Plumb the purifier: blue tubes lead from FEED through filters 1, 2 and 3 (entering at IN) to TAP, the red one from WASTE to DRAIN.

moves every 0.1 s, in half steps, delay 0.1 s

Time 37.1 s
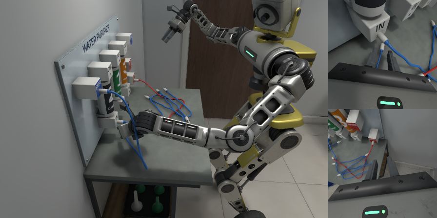C534 R504591551437574478467500594028e583595599 L466644423456565561581500558029e562617381

L492514510500502500500
L487528520500504500500
L483530529500504500500
L480520528
L485512522
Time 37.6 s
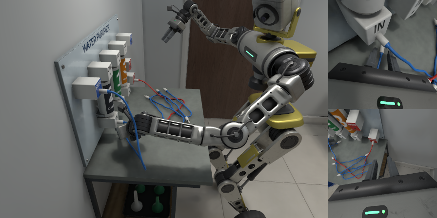C534 R504591551437574478467500594028e583595599 L464649427457565563583500556029e559617385

L491506515
L495502505
hold
hold
hold
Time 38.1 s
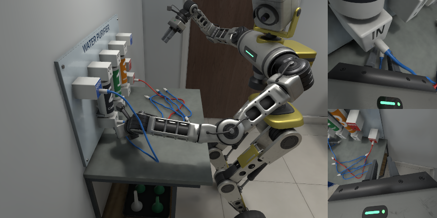C534 R504591551437574478467500594028e583595599 L462650430457565562582500557029e557617388

hold
hold
hold
hold
hold
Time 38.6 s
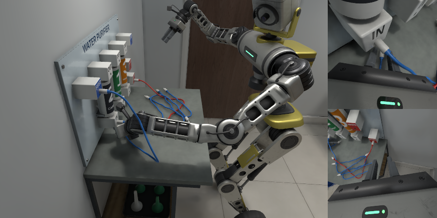C534 R504591551437574478467500594028e583595599 L462650430457565562582500557029e557617388

hold
hold
hold
hold
hold
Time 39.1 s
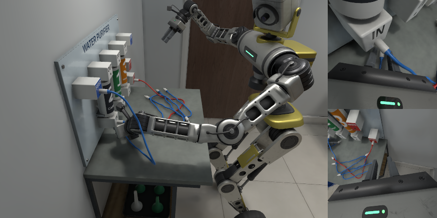C534 R504591551437574478467500594028e583595599 L462650430457565562582500557029e557617388

hold
hold
hold
hold
hold
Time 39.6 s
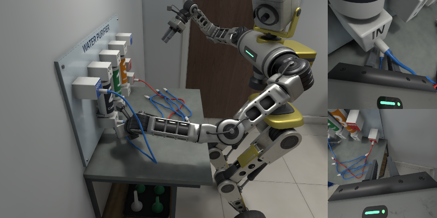C534 R504591551437574478467500594028e583595599 L462650430457565562582500557029e557617388

hold
L500510502
L500520502
L500520500
L500512500
hold
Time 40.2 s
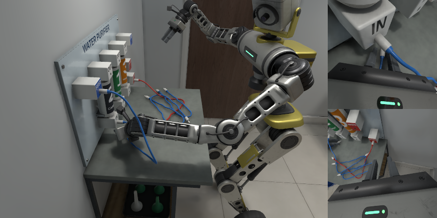C534 R504591551437574478467500594028e583595599 L462653430457565562582500557029e557617389

L500502500
L500500500500502500471
L500500500
hold
hold
